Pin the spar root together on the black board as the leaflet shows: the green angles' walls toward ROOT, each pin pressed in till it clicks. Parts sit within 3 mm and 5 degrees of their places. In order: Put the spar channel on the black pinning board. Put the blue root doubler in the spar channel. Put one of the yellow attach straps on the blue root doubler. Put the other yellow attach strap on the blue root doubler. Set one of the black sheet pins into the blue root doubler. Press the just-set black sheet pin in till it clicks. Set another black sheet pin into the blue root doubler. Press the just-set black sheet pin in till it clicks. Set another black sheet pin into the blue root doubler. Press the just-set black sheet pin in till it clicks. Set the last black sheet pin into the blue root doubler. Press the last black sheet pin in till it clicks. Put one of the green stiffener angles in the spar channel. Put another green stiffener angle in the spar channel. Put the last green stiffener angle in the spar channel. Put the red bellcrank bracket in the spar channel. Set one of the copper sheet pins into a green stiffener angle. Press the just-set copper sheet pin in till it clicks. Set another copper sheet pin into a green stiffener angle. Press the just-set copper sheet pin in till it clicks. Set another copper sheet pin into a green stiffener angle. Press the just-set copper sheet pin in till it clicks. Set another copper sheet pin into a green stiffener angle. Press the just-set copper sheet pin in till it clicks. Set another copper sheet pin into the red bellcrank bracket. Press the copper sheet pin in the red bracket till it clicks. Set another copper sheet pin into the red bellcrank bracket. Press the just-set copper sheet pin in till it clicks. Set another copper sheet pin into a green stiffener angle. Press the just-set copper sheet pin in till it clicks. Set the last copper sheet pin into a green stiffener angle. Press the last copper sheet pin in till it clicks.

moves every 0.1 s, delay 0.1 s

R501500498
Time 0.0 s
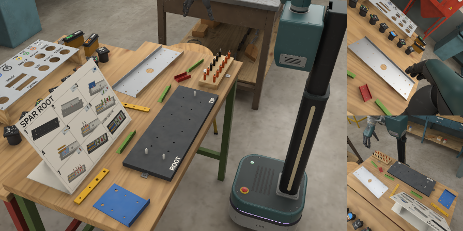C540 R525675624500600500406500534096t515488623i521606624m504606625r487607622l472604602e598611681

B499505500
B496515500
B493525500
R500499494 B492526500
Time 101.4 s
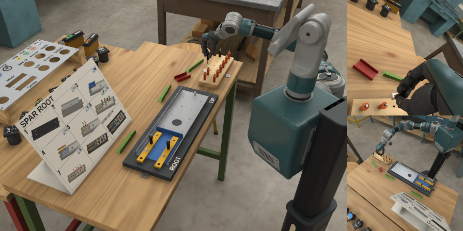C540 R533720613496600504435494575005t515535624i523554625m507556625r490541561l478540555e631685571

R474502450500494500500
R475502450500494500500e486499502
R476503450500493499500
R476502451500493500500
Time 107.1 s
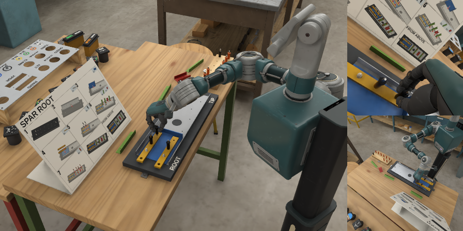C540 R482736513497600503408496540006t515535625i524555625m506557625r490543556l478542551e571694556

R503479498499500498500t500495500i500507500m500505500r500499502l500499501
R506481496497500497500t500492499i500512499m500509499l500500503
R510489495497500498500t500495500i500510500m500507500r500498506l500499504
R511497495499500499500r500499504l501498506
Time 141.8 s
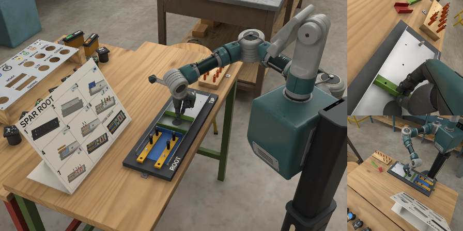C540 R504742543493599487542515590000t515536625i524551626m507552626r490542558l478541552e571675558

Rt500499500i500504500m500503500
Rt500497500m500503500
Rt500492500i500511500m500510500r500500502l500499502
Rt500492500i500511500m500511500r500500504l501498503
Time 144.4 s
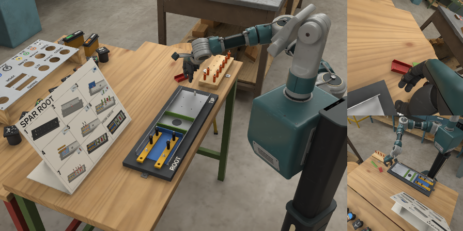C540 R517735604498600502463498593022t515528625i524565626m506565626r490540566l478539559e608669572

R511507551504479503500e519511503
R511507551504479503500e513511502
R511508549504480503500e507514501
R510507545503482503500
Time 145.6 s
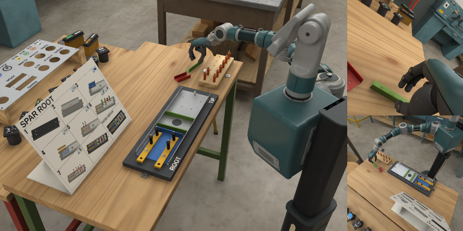C540 R526740646487599508421485560022t515528625i524565626m506565626r490540566l478539559e611684572

R500506499t500506500i500494500m500495500
R501510501t500506500i500493500m500495500
R500512500t500506500i500493500m500494500
R500512499501501500500t500505500i500493500m500494500
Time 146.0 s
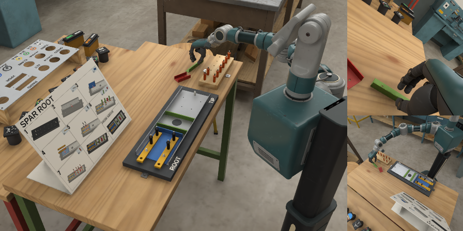C540 R526743647487599509421484560011t515534625i524559626m506561626r490540566l478539559e610687572

R500510497t500505500i500493500m500494500
R500506497t500505499i500494499m500494499
R500503498t500506500m500495500
Rt500504498i499496498m500499499
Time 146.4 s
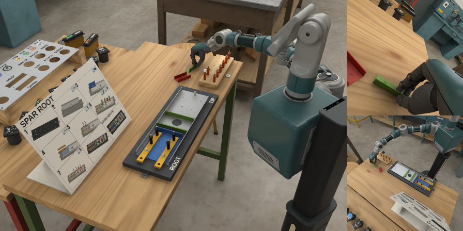C540 R526747647487599510422484560000t515538625i524552626m506553625r490540566l478539559e609688571

R500498498t501508497i498495498m500498498r500500497l501500498
R499493497
R496479492500503499500t501509497i499494498m500496498r500500497l501500497
R492469485499507499500r500500497e504472503
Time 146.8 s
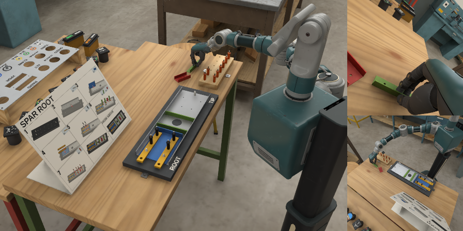C540 R525744646488599509423485561000t515539624i524551626m506554625r490540563l479539557e610686572

R486472475498512498500r500500497l500500498
R483482468498516497500i498495499r500500497l500500498e494477501
R479489462497520497500e491485498
R479492456496524497500r500501498l501501498
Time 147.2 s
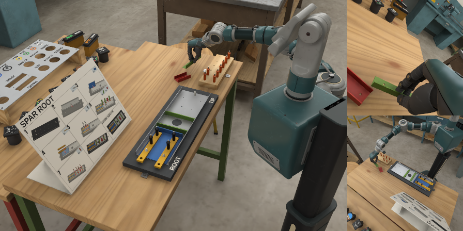C540 R519736635493599508434489575000t515539624i525551626m507553625r490540560l479539555e609674572

R480493451496526497500
R484494448496527498500
R488495447495528498500r500501499l500501499
R493496446494528499500e474490493
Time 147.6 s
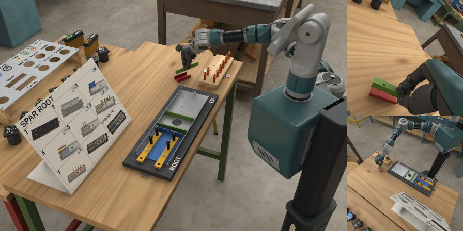C540 R512734614498600504467496594000t515539624i524551626m506553625r490540559l479540553e600669570

R497495445494527499500
R502495445494527499500r499501499l500500499
R505496444494527500500
R509497445493527500500e485494494
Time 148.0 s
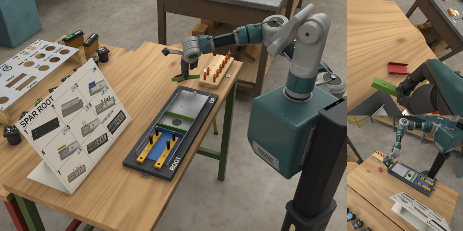C540 R512732588498600495512505599000t515539624i524551626m506553625r490542558l478541552e592666568

R512500450494524500500e489494495
R510506462495517500500e492500497
R507510476496511500500e495506499
R504507489e498505500
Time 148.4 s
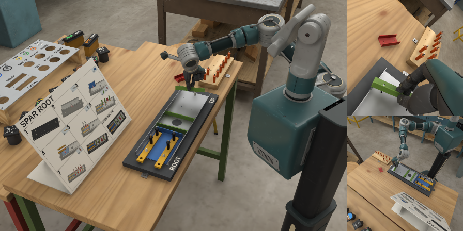C540 R516733573495599491537511592000t515539624i524551626m506553625r490542558l478541552e588665566

Re500501500
hold
R499499498
R499500498499503501500
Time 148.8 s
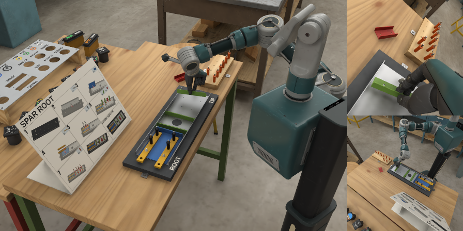C540 R516735571495599489539512591000t515539624i524551626m506553625r490542558l478541552e588665566

R501502499499509503500t502509498r500501500
R502504499499512503500
R501506499499508502500
R500508498
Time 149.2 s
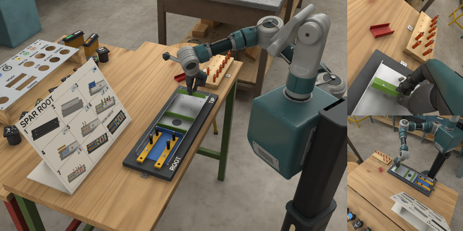C540 R517736571490599488550515585000t515539625i524551626m507553625r490542558l478541552e588667567

R500509498
R500509499
R499508499
R499506498
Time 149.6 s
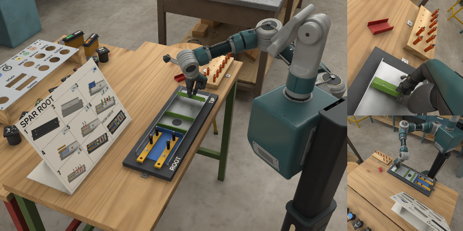C540 R517740571490599488550515585000t515539625i524551626m507553625r490542558l478541552e588670567

R500505498
R500504499
R500502499
hold
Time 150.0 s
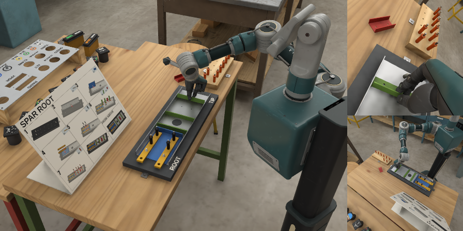C540 R516742571490599488550515585000t515539625i524551626m507553625r490542558l478541552e588671567

hold
Rt502506498i499497499m500498499
Rt500501500i500499500m500499500
Rt500499500i500501500m500501500
Rt500499500i500502500m500502500
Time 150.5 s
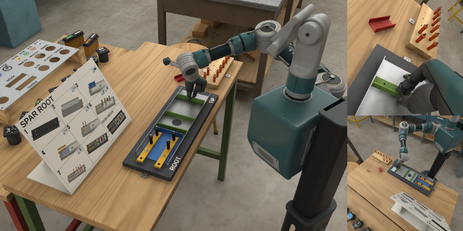C540 R516742571490599488550515585000t515537625i524551626m507554625r490542558l478541552e588671567

Rt500498500i500504501m500503500
Rt500498500i501508502m500503500
Rt500494499i502513500m500507500r500500502l500499502
Rt500490499i500515499m500512500r500498503l500499504
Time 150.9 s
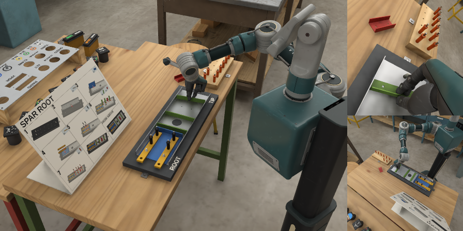C540 R516742571490599488550515585007t515534625i524556627m507558625r490542558l478541552e588671567

Rt500486499i499512498m500516500r500499503l500499503
Rt500484500i499518499m500517500r500497504l501498503
Rt500485500i500517500m500515500l501499503
Rm500508500r500499503l501499503
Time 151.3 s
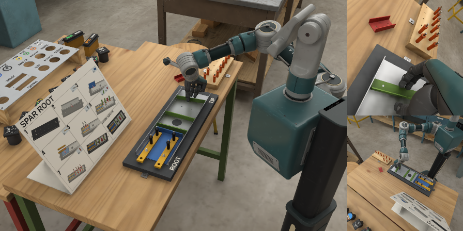C540 R516742571490599488550515585039t515520625i523572625m507576625r490540562l478539556e588671567

Rr500500502
Rl500500502
R501500499i500503500r500501502
hold
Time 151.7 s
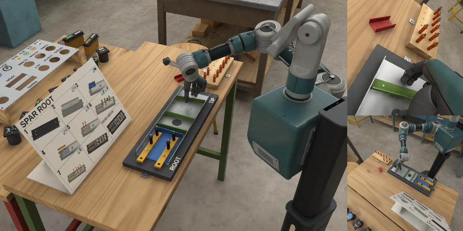C540 R516742571490599488550515585053t515512624i524580625m507581625r490540565l478539559e588671567

hold
Ri500503500
R501499499i500504500
R501497499
R500490499i499504500
R500477500
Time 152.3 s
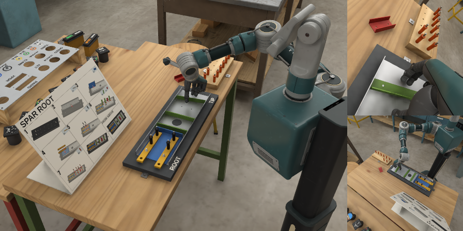C540 R516741571490599488550515585054t515512624i524581625m507581625r490540566l478539560e588670567

R499469504501496500500e502482499
R496473515502489499500i500499500e504481499
R494484525503483498500i501498500e507491501
R494497531503479498500e508500503
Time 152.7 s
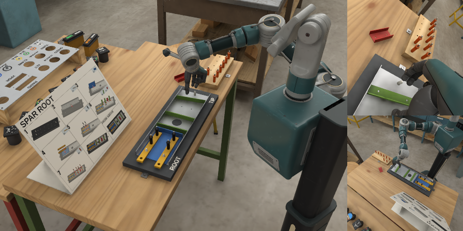C540 R516730576492599489541513590055t515512624i523583625m507581625r490540566l478539560e590663567

R494506534504477498500e510504504
R493510534505476499500i500499500e510506504
R493510533505476500500e510507504
R494510533504476500500e510508504
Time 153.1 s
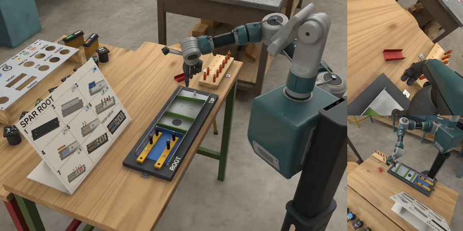C540 R513733591498600493507507599054t515512624i524582625m507581625r490540566l478539560e595665569

R494510533504476500500
R494510533505477501500
R494510533505477501500
R494510533504476502500
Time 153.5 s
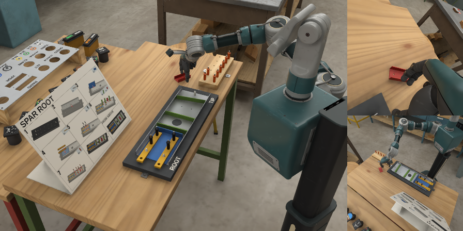C540 R510737609499600500468500595054t515512624i524581625m507581625r490540566l478539560e599670570

R494509530504478502500
R496508524503483502500e500510501
R497505516502488502500
R498502507502494501500
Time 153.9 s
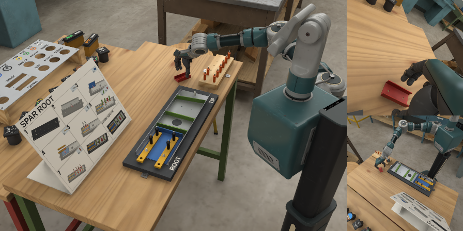C540 R508740620497600503446496584054t515512624i524581625m507581625r490540566l478539560e600674571

hold
hold
hold
hold
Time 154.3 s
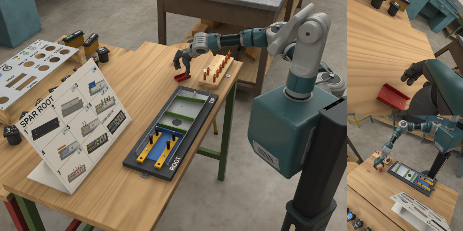C540 R508741621496600505443494582054t515512624i524581625m507581625r490540566l478539560e600674571

R500499498
R500499497
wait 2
R500506499499500500500
R500512499
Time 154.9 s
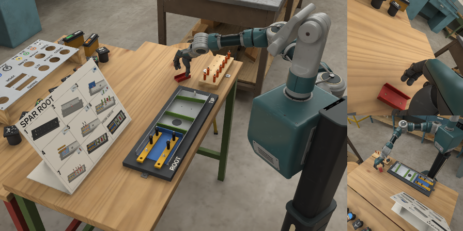C540 R508742621496600504443494582054t515512624i524581625m507581625r490540566l478539560e600674571

R499514499
R499513498
R500510498
R500507498
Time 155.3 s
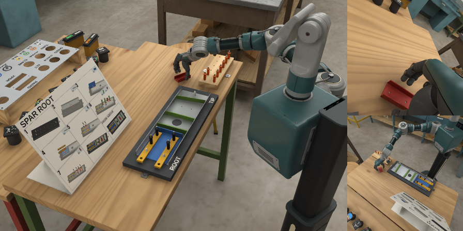C540 R508747621496600504443495582054t515512624i524581625m507581625r490540566l478539560e599678570

R500504498
hold
hold
hold
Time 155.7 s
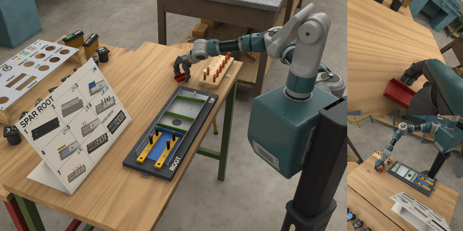C540 R508749621496600504443495582054t515512624i524581625m507581625r490540566l478539560e599679570

Rt500505500i500495500m500495500
hold
Ri500495500m500495500
Rt500504500i500495500m500495500
Rt500504500i500495500m500495500
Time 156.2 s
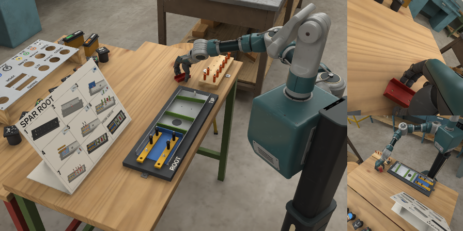C540 R508749621496600504443495582043t515517624i524575625m507575625r490540566l478539560e599679570

Rt500504500i500495500m500495500
Rt500504500i500495500m500495500
Rt500504500i500495500m500495500
Rt500505500i500495500m500495500
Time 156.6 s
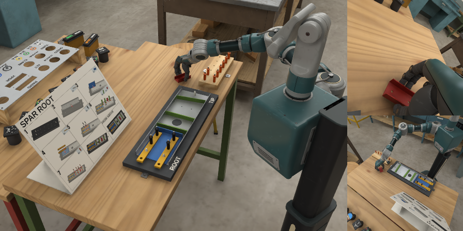C540 R508749621496600504443495582033t515521625i524569625m507569625r490540566l478539560e599679570

Rt500500499i500495500m500498500
Rt500505499i499499499
Rt501510498i499497499m499497498r500500498l501501498
Rt502514498i499496499m499495498r500500497
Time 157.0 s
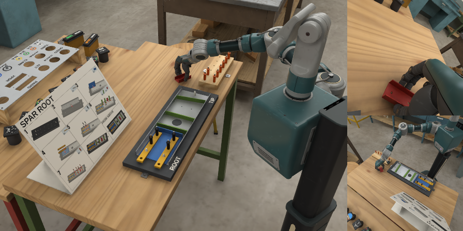C540 R508749621496600504443495582030t515522624i524568625m506568625r490540565l479539559e599679570

Rt501512498l501501497
R500498498t501512498i499494499r500500497
R500495498i499493498m500494498r500500497l500500498
R500486498500499500500l500500498
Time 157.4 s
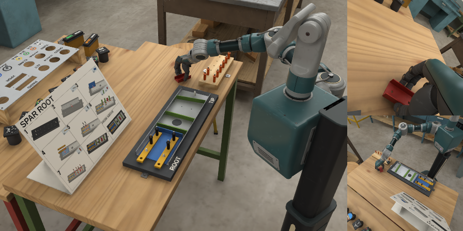C540 R508748621496600504443495582030t515523624i523568626m506568625r490540562l479540556e599678570

R500472496500497500500r500500497l500500498
R501466490500492500500e511484502
R502470482500484500500i500494499r500501497l500501498e515485503
R502480476500477500500e518492503
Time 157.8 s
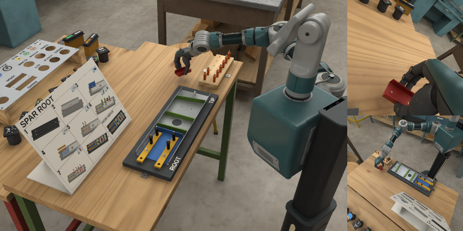C540 R508736617496600503433495574030t515523624i523567625m506567625r490540559l479540554e604672571

R502490473500474500500e517500503
R501497472500473500500t500512497r500501498l500501498e516506502
R501500472500473500500e512510502
R501499472500473500500e511511501
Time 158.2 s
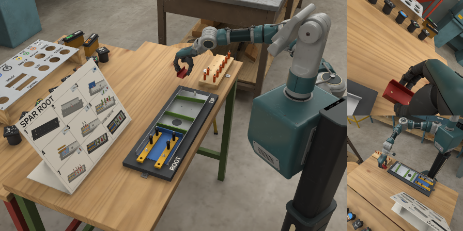C540 R509733604495600502408494538029t514523624i524567626m506567625r490542556l478542551e612673572

R502499471499473500500r499501499e509512501
R502499471499473500500e505512501
R502500472500472500500
R502499472500472500500
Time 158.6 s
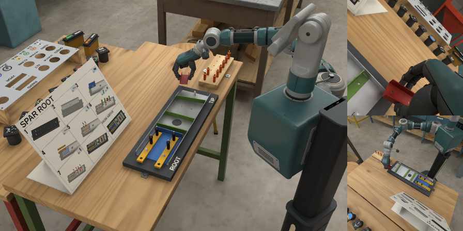C540 R509733594494600500400494503029t514523624i524567626m506567625r489542556l478542551e615677573

R502499472500473501500
R501499471500473501500
R501499471500473500500
R501499472500473500500e486505499
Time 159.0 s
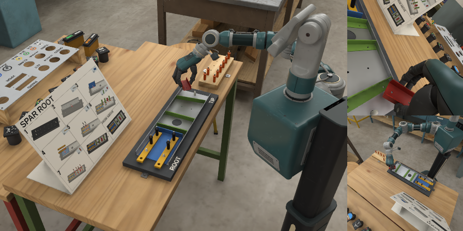C540 R510733582494600498407494463029t514523624i524567626m506567625r489542556l478542551e613683572

R502499473500473500500
R502499472500473500500
R502499472500473500500
R501499472500473500500
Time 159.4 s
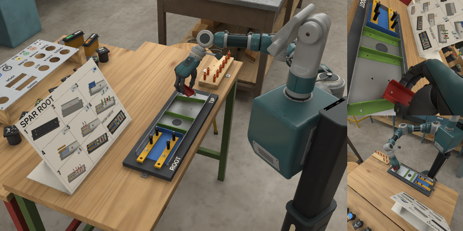C540 R511733570495600496430494429029t514523624i524567626m506567625r489542556l478542551e607685571

R501500472500473499500
R501503476500477499500
R501509483500484500500e485503497
R501510489500491500500
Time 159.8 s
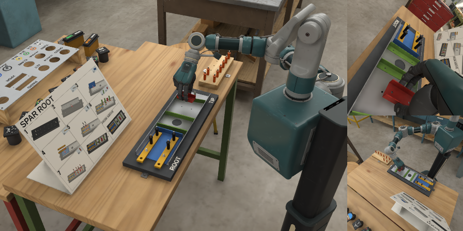C540 R511735560497600495457494410029t514523624i524567626m506567625r489542556l478542551e599686570

R501504495500496500500
hold
hold
hold
R499501497500500499500
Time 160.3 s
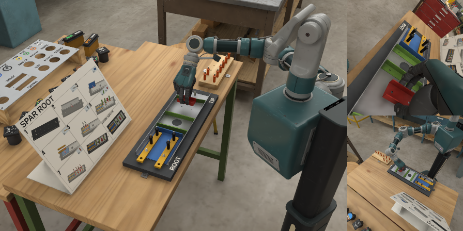C540 R512736559497600495460494408029t514523624i524567626m506567625r489542556l478542551e599687570

R500503496500500498500
R500506496500500498500
R500509498t502512498r500501500
R500510499
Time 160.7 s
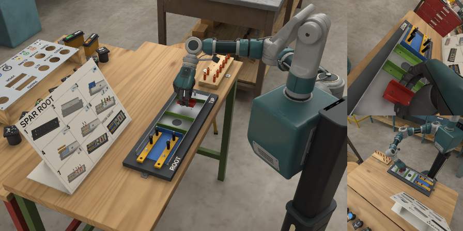C540 R512739559499600495460495408030t515523624i524567626m506567625r490543556l478542551e598688569

R500509499
R500508498
R500507498
R500506499
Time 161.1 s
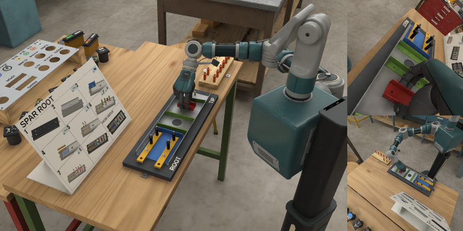C540 R512743559499600495460495408030t515523624i524567626m506567625r490543556l478542551e597690569

R500505499
hold
R500501498
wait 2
Rt500506499i499497499m500497499
Rt500501500i500499500m500499500
Rt500499500i500501500m500501500
Rt500498500i500502500m500502500
